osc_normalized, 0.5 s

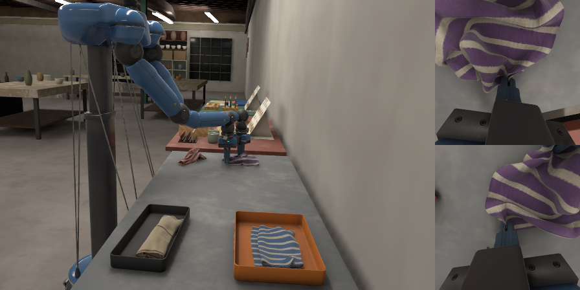R 489 177 824, 1 0 -100, 100 7 1, 2. L 565 306 823, 2 -1 -100, -84 54 -2, 3. Base. Camera 500 -1744 1342, -3 97 -22, 100 4 4

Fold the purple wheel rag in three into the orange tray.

[0.101, -0.058, 0.418, -0.002, -0.091, -0.154, 1.00, 0.048, -0.009, 0.420, -0.034, -0.067, 0.101, 0.88, 0.000, 0.000, 0.000]
